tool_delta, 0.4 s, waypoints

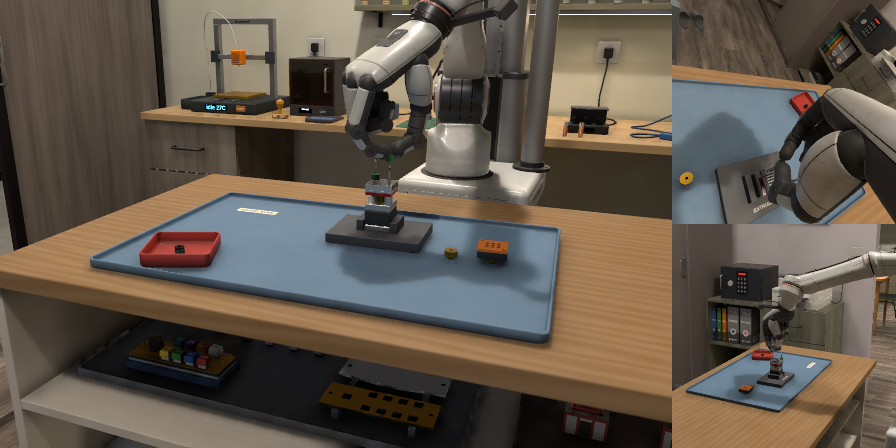R 75 180 874, 1 100 1, -90 2 -44, 0, tips 24 51 155, 26 78 157, 9 62 97, -14 59 86, -30 57 79. Base. Camera 312, 0 30 95, 100 -1 0

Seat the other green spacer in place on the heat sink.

R500500504501500500500t500502499i501498499m500500500r500500500l500500501 B500500500
